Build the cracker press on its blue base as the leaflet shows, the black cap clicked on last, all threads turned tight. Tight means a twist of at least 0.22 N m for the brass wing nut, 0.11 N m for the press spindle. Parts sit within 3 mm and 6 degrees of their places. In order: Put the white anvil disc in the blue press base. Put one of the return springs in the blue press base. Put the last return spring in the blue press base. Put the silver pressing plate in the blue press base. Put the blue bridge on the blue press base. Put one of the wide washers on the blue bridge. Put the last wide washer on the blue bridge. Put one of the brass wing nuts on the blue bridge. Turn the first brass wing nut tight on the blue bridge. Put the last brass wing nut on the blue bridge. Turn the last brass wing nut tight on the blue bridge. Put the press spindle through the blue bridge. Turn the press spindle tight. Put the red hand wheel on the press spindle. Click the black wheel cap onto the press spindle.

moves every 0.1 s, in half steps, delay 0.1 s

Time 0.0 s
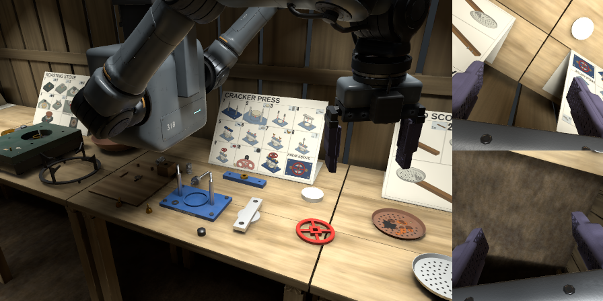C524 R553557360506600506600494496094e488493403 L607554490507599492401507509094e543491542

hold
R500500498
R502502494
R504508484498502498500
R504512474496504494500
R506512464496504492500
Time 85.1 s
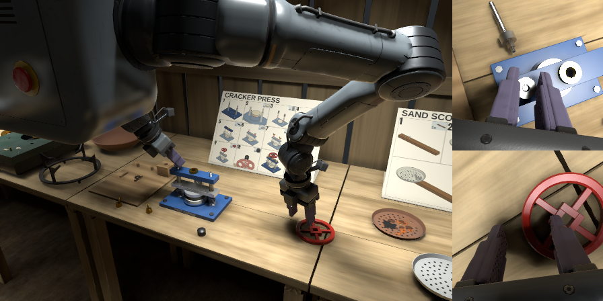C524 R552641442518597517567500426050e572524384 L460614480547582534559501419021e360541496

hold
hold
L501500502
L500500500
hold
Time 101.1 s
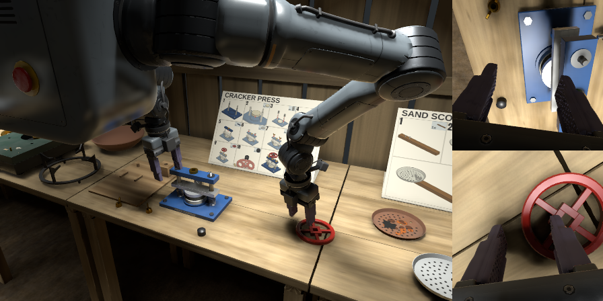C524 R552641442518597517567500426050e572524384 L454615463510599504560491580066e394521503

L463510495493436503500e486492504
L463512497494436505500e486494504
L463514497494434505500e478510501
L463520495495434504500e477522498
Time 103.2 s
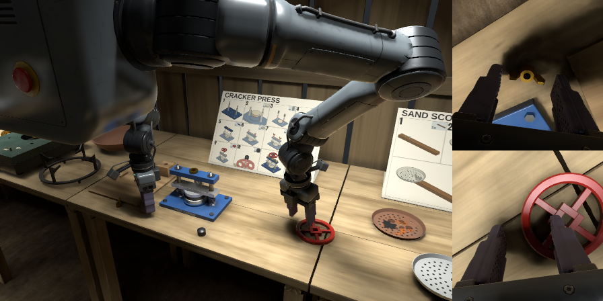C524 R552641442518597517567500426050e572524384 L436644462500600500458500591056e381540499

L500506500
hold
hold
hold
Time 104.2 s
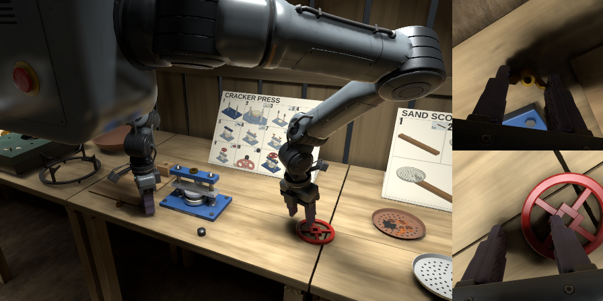C524 R552641442518597517567500426050e572524384 L436645462500600500458500591040e381541498

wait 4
L500482500
L500460500
L501428502498502501500
L507404501498508501500e511444519
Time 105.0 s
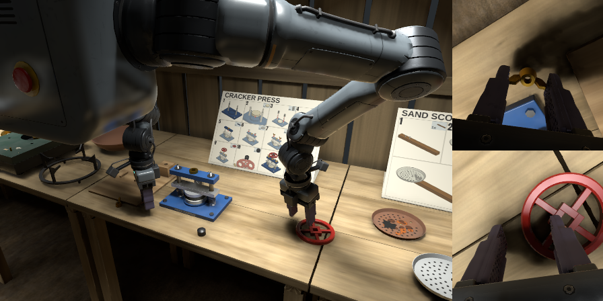C524 R552641442518597517567500426050e572524384 L436639462500600500459500591040e381539499

L529406504501530502500e543424522
L548422504501554502500e567420515
L559444503500564500500e566440504
L559466503500566500500e560462496
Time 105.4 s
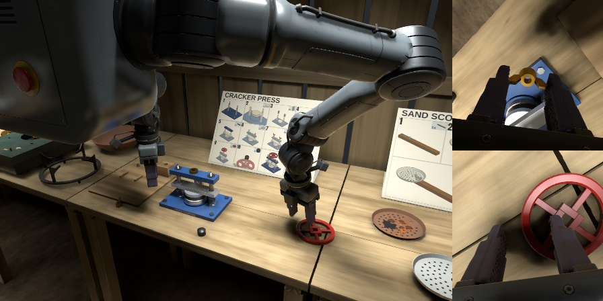C524 R552641442519597517567500426050e572524384 L444620463500600500487500599040e389524503

L559476503500566500500e556472492
L560478505500566500500e555470490
L560480505500566500500
L560480505500566500500
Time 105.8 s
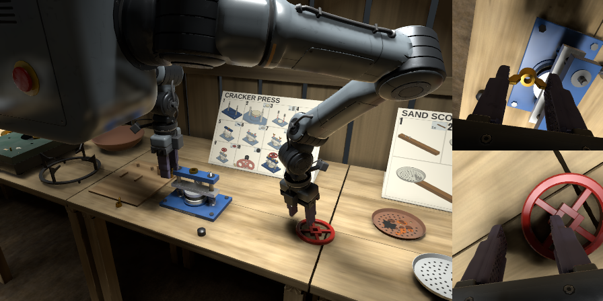C524 R552642442519597516567500426050e572524384 L457614464500600500537500593040e401516502

L560480505500566500500
L559480503500566500500
L559480503499566498500
L560480505499566498500e546468481
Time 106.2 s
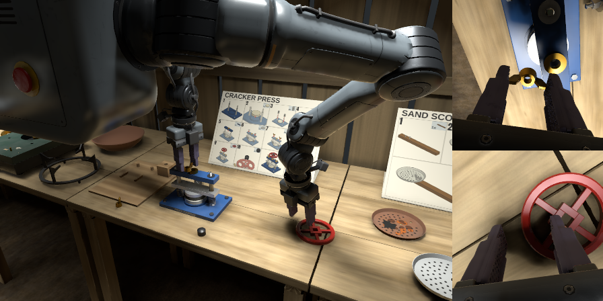C524 R552641442519597516567500426050e572524384 L470610465499600500578501562040e412511499

L560482505502566499500
L557488504502564499500
L543502502500550500500
L528514502500534500500
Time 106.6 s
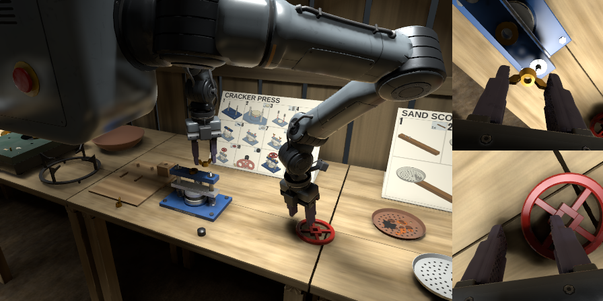C524 R552641442519597516567500426050e572524384 L483607466500600500598500518040e423505494

L514520502499516498500
L504518500499504498500
L500510500
hold
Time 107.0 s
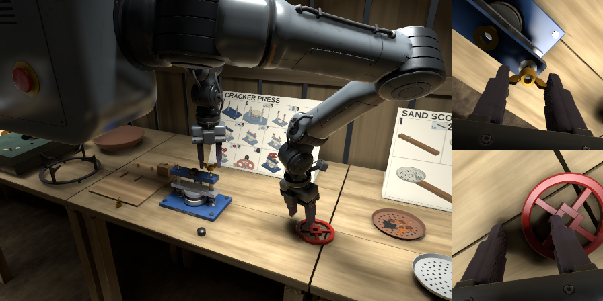C524 R552641442518597517567500426050e572524384 L486611466500600500600500507040e426506491

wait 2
L500504500501500502500
L500508500501502502500
L499510498
L498510501
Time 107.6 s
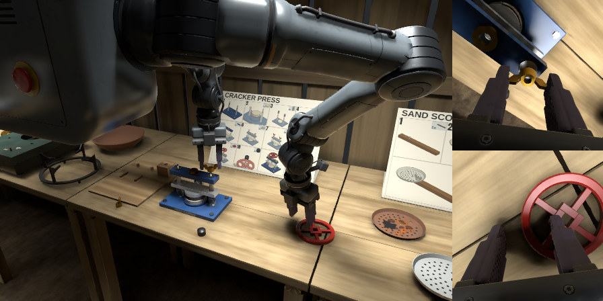C524 R552641442518597517567500426050e572524384 L486612466500600500600500507040e427507491

L500508500
L500508500
L500508500
L500508500
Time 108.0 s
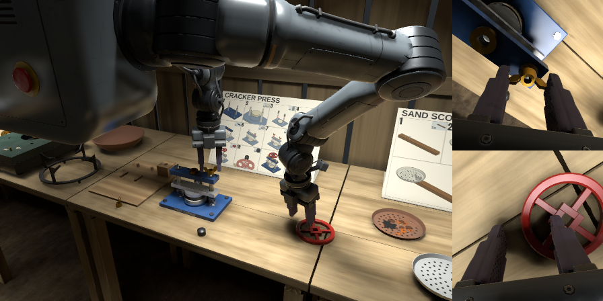C524 R552641442518597517567500426050e572524384 L486614466500600500600500506040e427508491

hold
L500500500
hold
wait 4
L500500500500550500500
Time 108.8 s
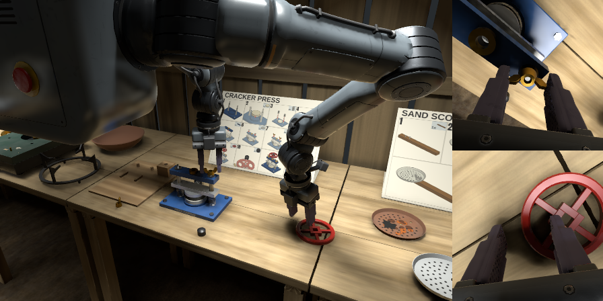C524 R552641442518597517567500426050e572524384 L486614466500600500600500506040e427509491

L500500500500600500500
L500500500502614499500
L500500500502614499500e517458485
L502500499500616500500
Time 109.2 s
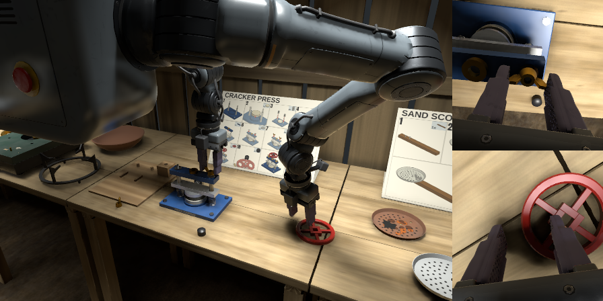C524 R552641442518597517567500426050e572524384 L486614466500600501580500440040e429504489

L502500499500616500500
L502500499500616500500e510478489
L502500499500616500500e503496496
L502500499500616500500e500500500
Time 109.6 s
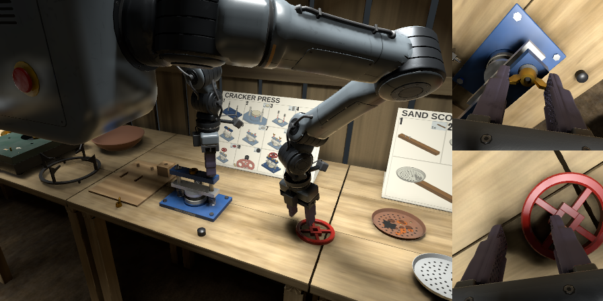C524 R552642442518597516567500426050e572524384 L486614466500600500503500400040e432496486

L502500499500616500500e500496500
L502500499500616500500e500500500
L501500497500608500500e500498500
L501500497499566498500
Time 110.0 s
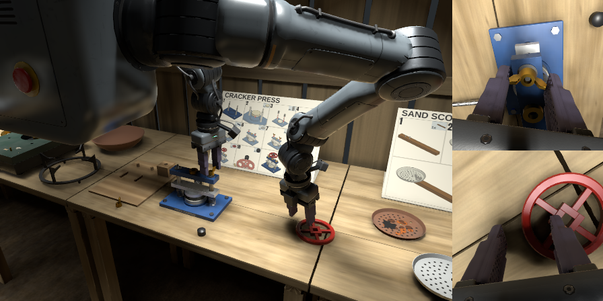C524 R552642442518597517567500426050e572524384 L486615466500600500424500435040e433496486

L501500497500522500500
hold
hold
L501500497497500499510
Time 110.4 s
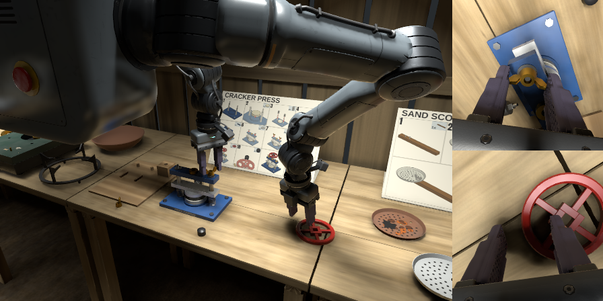C524 R552641442518597517567500426050e572524384 L486615466500600501413500451040e433496485

hold
L501500497500498500500
hold
L504500498
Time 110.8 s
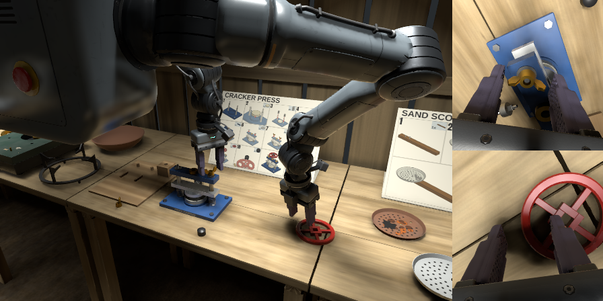C524 R552641442518597516567500426050e572524384 L486615465500600500413500451050e433496485

L513496481e501518502
L522492461498498501500e509526496
L503496459498492501500
L479498464500486500500
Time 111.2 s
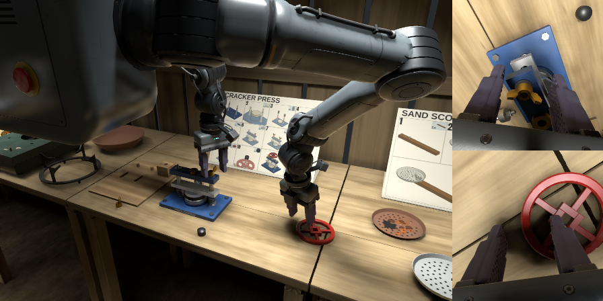C524 R552641442518597517567500426050e572524384 L489613460500600499414500449050e434499485

L464502470500484500500
L459502479500482500500
L458500500500482500500
L458500520500484500500
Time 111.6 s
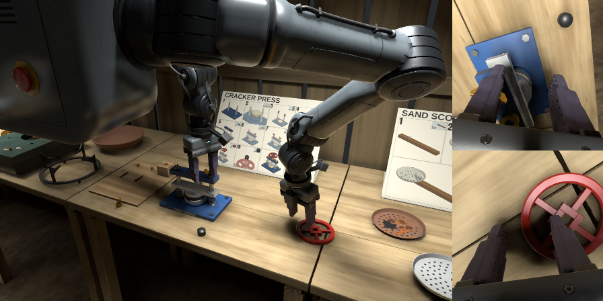C524 R552641442518597516567500426050e572524384 L481614454501600499421500438050e432500487

L466500536500484500500
L472502544500482500500
L493502545500482500500
L515500537501482502500
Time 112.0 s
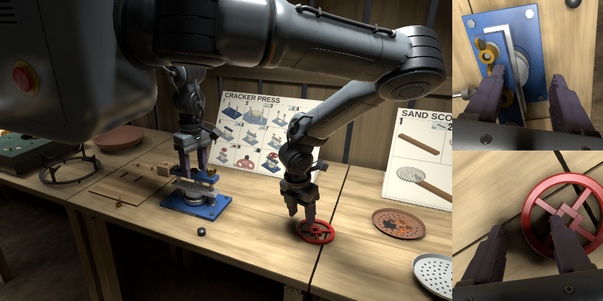C524 R552641442518597517567500426050e572524384 L474614462501600499430500429050e423500493

L533500520501482502500
L548500504500482500500
L554500483500482500500
L553500466502482499500
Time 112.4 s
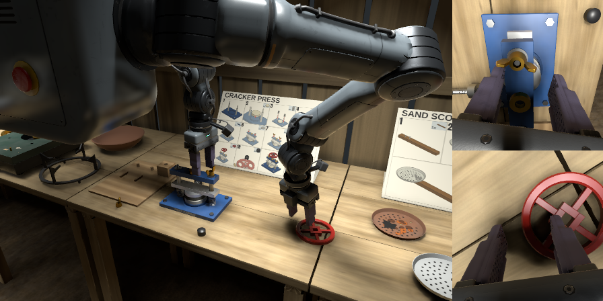C524 R551641442518597517567500426050e572524384 L482614466500600499440499420050e426501492

L542500452501484497500
L522500452500484500500
L498500459500484500500
L478500468500484500500
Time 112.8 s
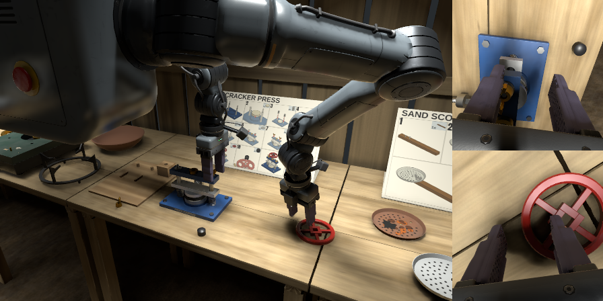C524 R552641442519597517567500426050e572524384 L489614456500600500452500412051e433505486

L460500486500484500500
L451500503500482500500
L450502521500482500500
L460502532498482501500
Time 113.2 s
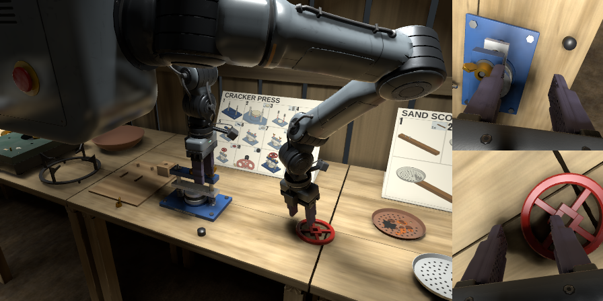C524 R552641442518597517567500426050e572524384 L481614454501600500464500407050e429506489

L483500539500482500500
L504500538500482500500
L528500531500482500500
L546500523501482502500
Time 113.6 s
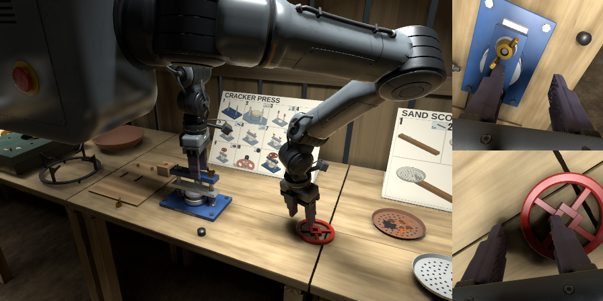C524 R552641442518597516567500426050e572524384 L478614462501600499477499403050e423506494

L559500503500482500500
L563500488502484499500
L553500473502484499500
L534500464500484500500
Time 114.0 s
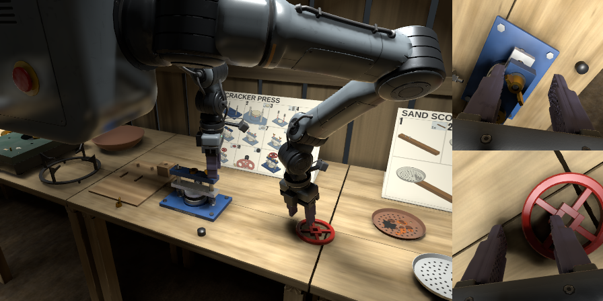C524 R552641442519597516567500426050e572524384 L490614462500600500490500401050e430508489

L508500461499484498500
L488500464501482497500
L465500472500482500500
L450502484498484501500
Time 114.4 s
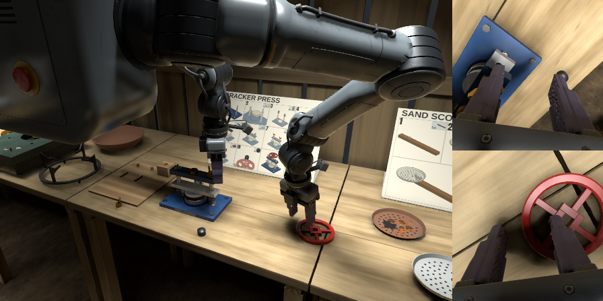C524 R552641442518597517567500426050e572524384 L491614454501600501504501400051e434511486

L447502500500484500500
L452502516500482500500
L474500530500482500500e474496519
L494500538501482502500e487494510
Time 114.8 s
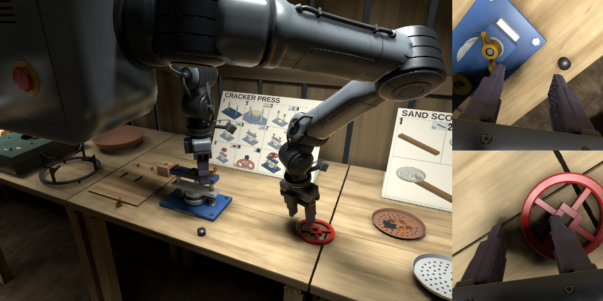C524 R552641442518597517567500426050e572524384 L481614455501600500517500401050e426512491

Re500502500 L520500542501482502500e500498500
L538500539500482500500e515504491
L556500529500482500500
L561500511500484500500
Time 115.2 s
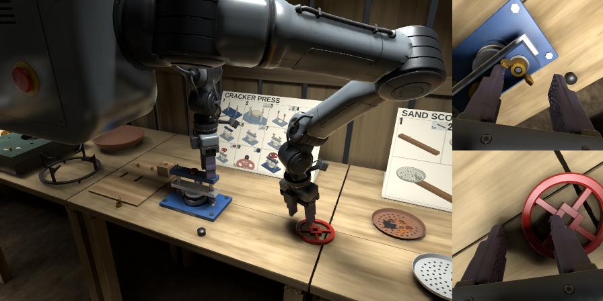C524 R552641443519597517567500426050e572524384 L486615464501600500530500405050e426511491

L553500491502484499500
L539500480502484499500
L518500467500484500500
L498500459499482498500
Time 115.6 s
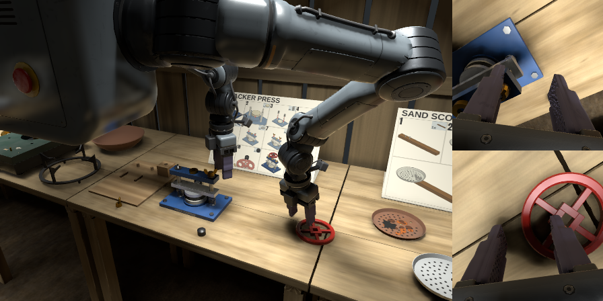C524 R552641442518597516567500426050e572524384 L496615462500600501542500409051e433514485

L474500459499482498500e495498504
L457500469500482500500e486494513
L452502483500482500500
L453502498500484500500
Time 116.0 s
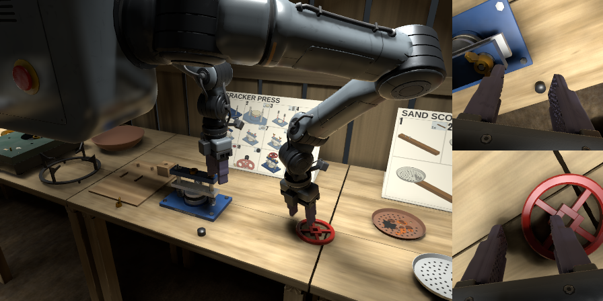C524 R552642442518597517567500426050e572523385 L490615454501600500554500416050e433514486

L468500522501484502500
L485502538499482503500
L505502548500482500500
L517500551500476500500
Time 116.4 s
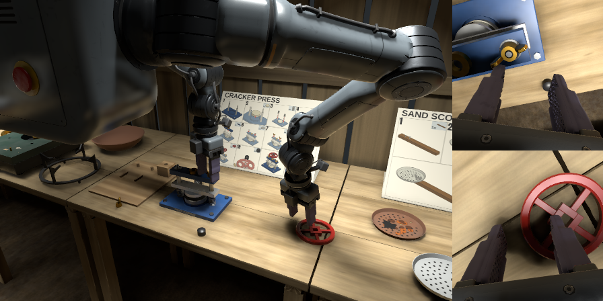C524 R552641442518597517567500426050e572524384 L485615459501600500565500424050e427515490

L512500539500442500500
L501500526503412501500
L495500509501438502500
L498500501
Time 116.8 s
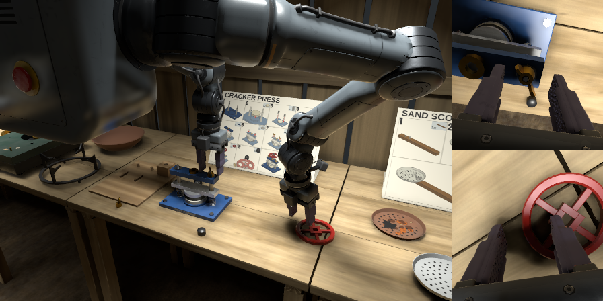C524 R552641442518597517567500426050e572524384 L486615466500600501592500461050e424518492

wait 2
L500500500500500500460
L500500500500500500460
L500500500500500500460
hold
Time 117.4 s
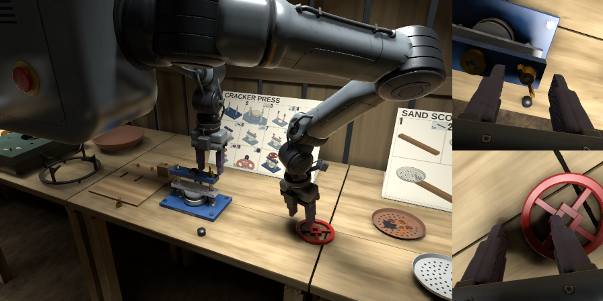C524 R552641442518597517567500426050e572524384 L486615466500600501593500464050e424519492

L500500500500500500460
L500500500500500500471
hold
hold
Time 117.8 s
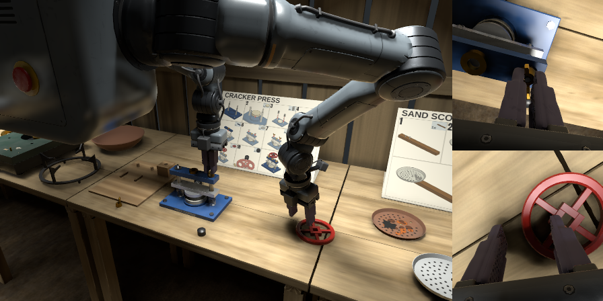C524 R552641442518597517567500426050e572524384 L486615466500600501593500464010e424519492

hold
hold
L502500499500506500500
L502500499499538498500
